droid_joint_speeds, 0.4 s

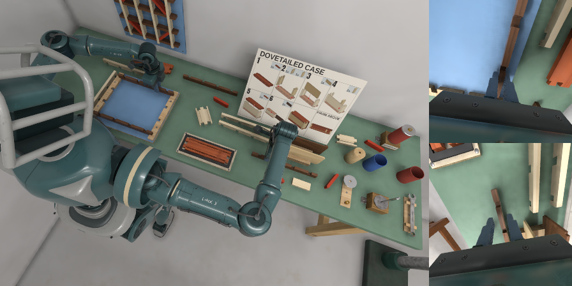R joints 93 94 -94 93 -90 89 -91, 346 -564 931, 0 0 -100, 100 1 0, 28. L joints 94 11 -100 81 -84 82 -21, 484 -1 915, 0 -1 -100, 100 1 0, 11. Torso joints 369. Base. Camera -62 -432 1783, 40 10 -91, 35 -94 6

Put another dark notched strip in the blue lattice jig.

[0.00, 0.00, 0.00, 0.00, 0.00, 0.00, 0.00, 0.74, -0.03, 0.00, -0.02, -0.01, -0.03, -0.03, 0.00, 1.00, 0.000, 0.000, 0.000, 0.000]
